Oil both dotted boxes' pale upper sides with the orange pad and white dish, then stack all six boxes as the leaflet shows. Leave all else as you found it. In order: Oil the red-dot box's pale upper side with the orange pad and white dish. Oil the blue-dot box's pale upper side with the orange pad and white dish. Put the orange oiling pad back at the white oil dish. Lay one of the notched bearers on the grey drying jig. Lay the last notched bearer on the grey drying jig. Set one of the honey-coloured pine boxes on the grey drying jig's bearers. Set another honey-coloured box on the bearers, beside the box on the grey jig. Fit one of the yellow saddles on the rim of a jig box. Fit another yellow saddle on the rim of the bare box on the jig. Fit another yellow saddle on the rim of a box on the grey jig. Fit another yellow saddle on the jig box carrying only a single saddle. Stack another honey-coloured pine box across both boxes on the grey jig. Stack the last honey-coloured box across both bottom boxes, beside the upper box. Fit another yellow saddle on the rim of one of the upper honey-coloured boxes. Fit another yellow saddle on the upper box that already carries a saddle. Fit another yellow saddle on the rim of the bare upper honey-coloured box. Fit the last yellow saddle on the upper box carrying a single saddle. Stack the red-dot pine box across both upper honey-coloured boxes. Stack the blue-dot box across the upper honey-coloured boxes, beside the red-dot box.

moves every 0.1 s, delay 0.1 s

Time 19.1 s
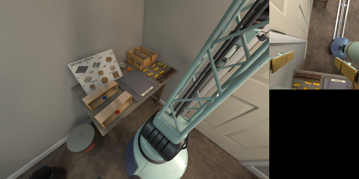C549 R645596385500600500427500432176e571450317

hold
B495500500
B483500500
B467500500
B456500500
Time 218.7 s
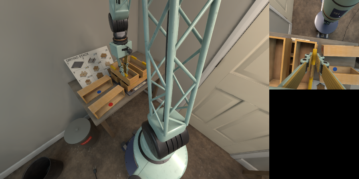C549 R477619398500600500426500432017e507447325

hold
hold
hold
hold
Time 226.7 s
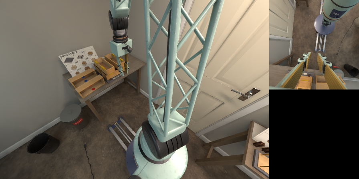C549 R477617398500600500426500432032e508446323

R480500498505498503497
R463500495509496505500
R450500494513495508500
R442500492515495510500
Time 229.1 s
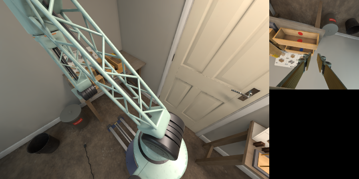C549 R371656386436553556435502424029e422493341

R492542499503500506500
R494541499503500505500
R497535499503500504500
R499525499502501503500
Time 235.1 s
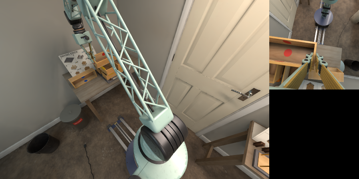C549 R397626459516598485429501430008e449506385

R514525525491501490500
R509530516493500491500
R504526507495500493500
R500518502497500495500
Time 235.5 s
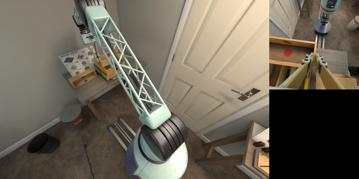C549 R404634469527592472427500431008e445529398

hold
R499504499
R499500499502499499500
hold
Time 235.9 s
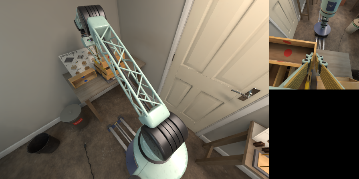C549 R404638469529591469427500431008e443533400

hold
hold
hold
R500505501500500498500
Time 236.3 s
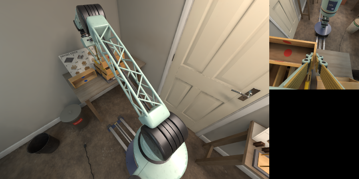C549 R403638469529591471428501431008e443532399

R500509501500500497500
R500510501
R500506500501500498500
R500504500
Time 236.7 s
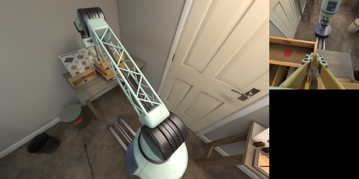C549 R403641469531590470428502431008e442536400

hold
hold
hold
hold
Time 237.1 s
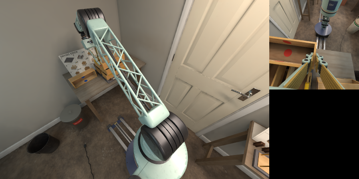C549 R403642469531590470428502431008e442536400

R500500500500500500518
hold
hold
hold
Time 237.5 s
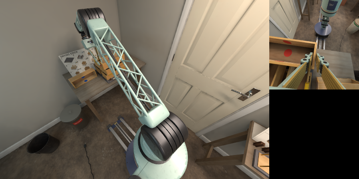C549 R403642469531590470428502431026e442536400

hold
hold
R498494502
R495486505
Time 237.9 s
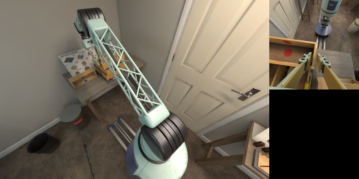C549 R403642469531590470428502431026e442536400

R492475508
R490470509
R491475508
R494484505
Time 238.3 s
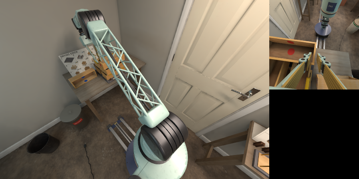C549 R400633472531590471428502431026e441539401

R498494502
hold
R500500500
hold
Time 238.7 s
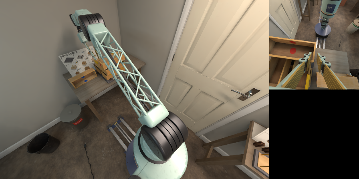C549 R399629473531590470428502431026e440542402

B501500500
B509500500
B522500500
B537500500
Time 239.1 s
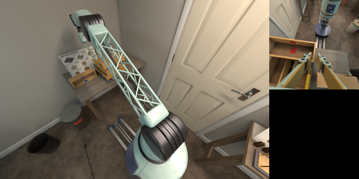C549 R399628474531590471428502431026e438542403

B548500500
B555500500
B556500500
B553500500
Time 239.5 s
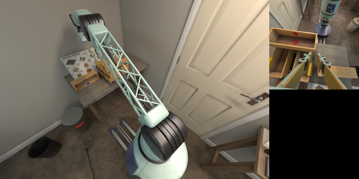C549 R399629474531590470428502431026e440542402

B543500500
B529500500
B514500500
hold
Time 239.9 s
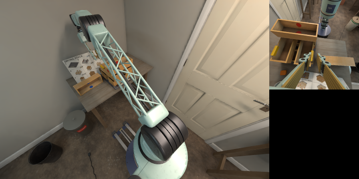C549 R399629474531590470428502431026e439544402

hold
hold
hold
hold
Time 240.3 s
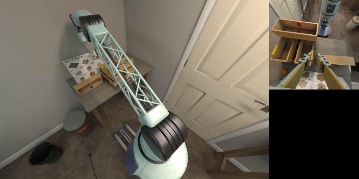C549 R399629473531590470428502431026e440543402

R496500492501499501500
R492500484502498503504
R488498475505498505500
R487499472507498507500
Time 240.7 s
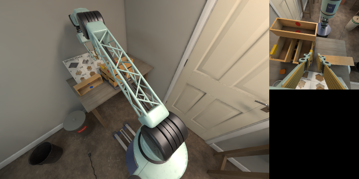C549 R397629470530591471429502430026e440537399

R485498469508497508500
R485498469509497510500
R484499468510498512500
R484499466511499513500
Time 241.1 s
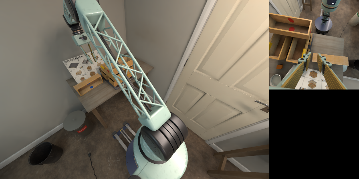C549 R391629457521596484432502427030e444507381

R482500464512499515500
R481501462512499516500
R482502462513500517500
R482504464513500517500
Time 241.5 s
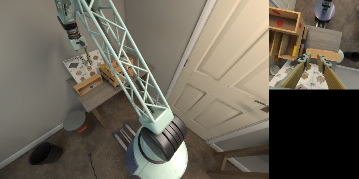C549 R383630442501600501432502426030e451484362

R482506464513500517500
R482507464512500517500
R482510464512500517500
R483513465512500516500
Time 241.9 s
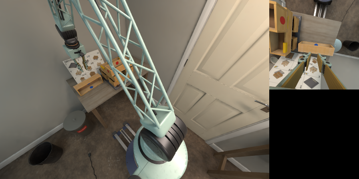C549 R376633428481596518432501427030e455474349

R483517465511500516500
R483519466511500515500
R484522469511500514500
R481525467510500513500
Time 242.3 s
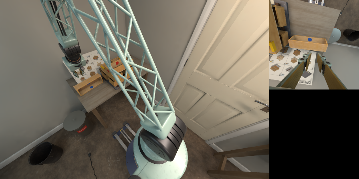C549 R369640413459583537432499427030e451471339

R481530468510499513500
R486534475510499513500
R488537477510499512500
R490538482509499511500
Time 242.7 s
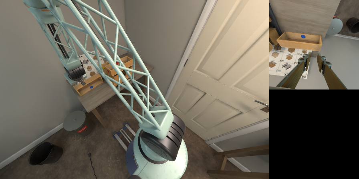C549 R363652400445568548432498426030e434484341

R492538486509500509500
R493538490509500509500
R495538492508500508500
R497538496508500508500
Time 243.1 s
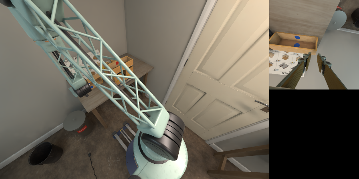C549 R360667394438554556433499426030e414506346

R497535498508500507500
R498528499506500506500
R499518500504500504500
R500508500
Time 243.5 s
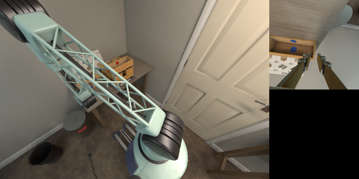C549 R359679393434545560433500426030e403523349

hold
hold
hold
hold
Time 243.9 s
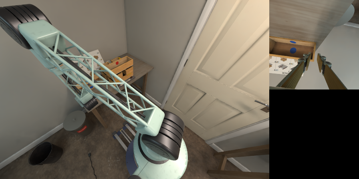C549 R359681393433542561433500426030e401528350

R496503504
R491505509
R486509514
R483510516
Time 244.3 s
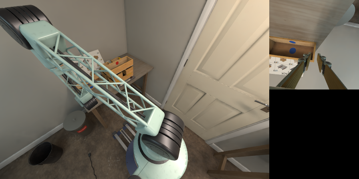C549 R357682395433542561433500426030e401529351

R480512518
R482511516
R486508512500500500500
R491505508
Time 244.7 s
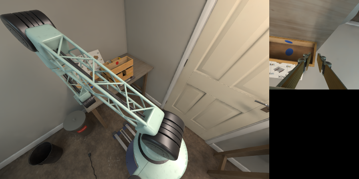C549 R350686402433542561433500426030e400533354

hold
hold
hold
R500501500500500500470
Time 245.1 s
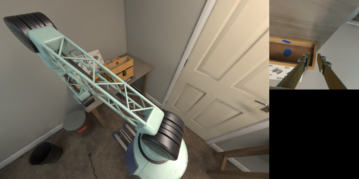C549 R347687404433542561433500426030e400534355

hold
R500501500
hold
hold
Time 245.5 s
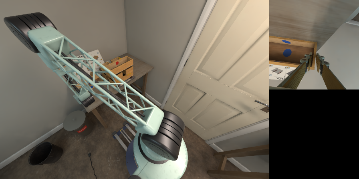C549 R347688404433542561433500426012e400534355

hold
hold
hold
hold
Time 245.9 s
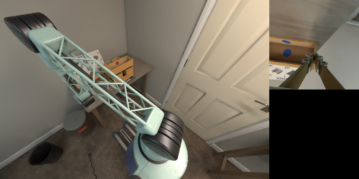C549 R347688404433542561433500426008e400534355

R500493500499500499500
R500483500
R501469500497500496500
R501460500495499494500
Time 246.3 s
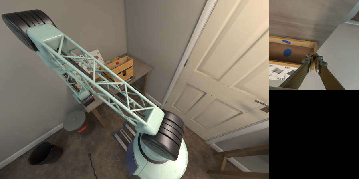C549 R347685404433543561432499426008e402531354

R501455501494499492500
R501454501494498492500
R501453502494498492500
R503452503494498491500
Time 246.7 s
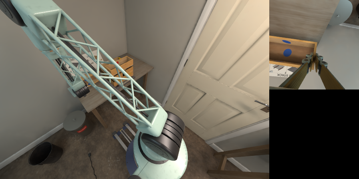C549 R348666404437555555433497426008e420500347

R503451504494497491500
R505449505493497490500
R506446508493497490500
R509446511493497488500
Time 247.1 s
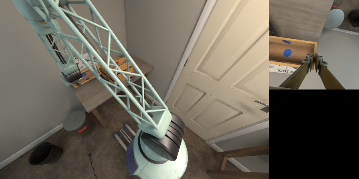C549 R349646406443569546435496424008e440478339

R512448516493497488500
R514461518494498489500
R515475520495499491500
R516486520496500492500
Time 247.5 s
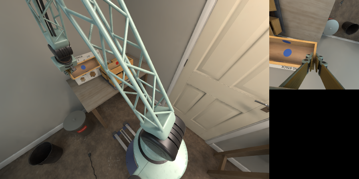C549 R354628411453581536436497423008e452468335

R523492528495501490500
R528495534493501487500
R529500537491501485500
R531503540490502484500
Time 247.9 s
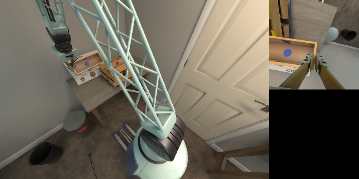C549 R363623423468591525435498424008e457470343

R531504539491502484500
R530504538491501483500
R530505538491501484500
R530506539491502484500
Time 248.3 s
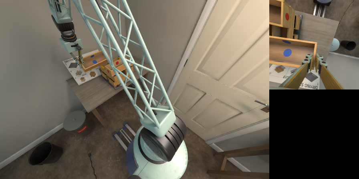C549 R376623438489599509433499426008e453480359

R531508540490502484500
R531509540490502484500
R531512539490502485500
R530514537490503486500
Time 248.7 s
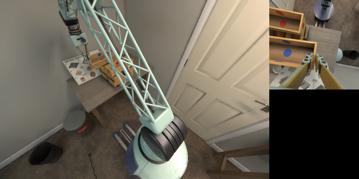C549 R389626453509599491431500428008e449500378

R528517535491503487500
R524522531492502488500
R520525525493502489500
R514524517495501491500
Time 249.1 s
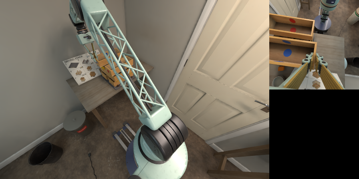C549 R400632467523594475428500431008e445525396

R507519508497500494500
R502511502
R500504500501500497500
hold
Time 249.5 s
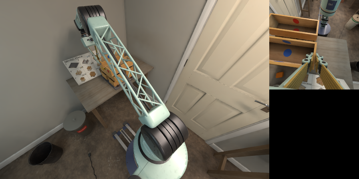C549 R402638470528591470427500431008e443534400

hold
hold
hold
hold
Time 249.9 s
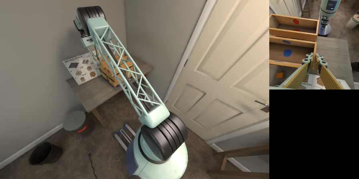C549 R402638470529591470427501432008e443534400

R500505501501500498500
R500510501501499497500
R499511501
R499506500
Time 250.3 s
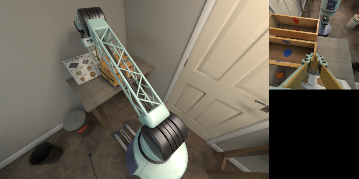C549 R402641470531590470428502431008e441537401

R500502501
R500501501
hold
hold
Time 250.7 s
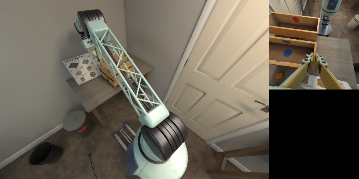C549 R402643470531590471428502431008e441538401

R500500500500500500518
hold
hold
R500500499
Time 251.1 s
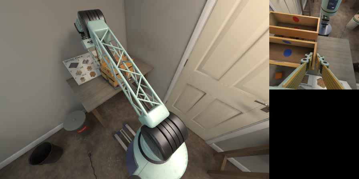C549 R402643470530590470428502431026e441538401

hold
hold
hold
R498494502
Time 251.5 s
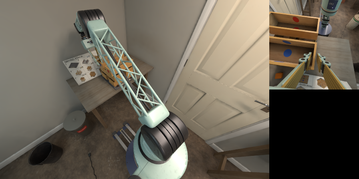C549 R402643470531590471428502431026e441537401

R495486505
R491475509
R489468509500500500540
R488468502500500500540
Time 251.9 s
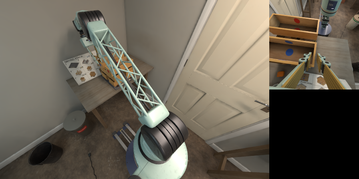C549 R400637472531591471428502431026e441539401

R488472490499500500540
R487476475499500499540
R486477463500500499540
R485476455500500499540
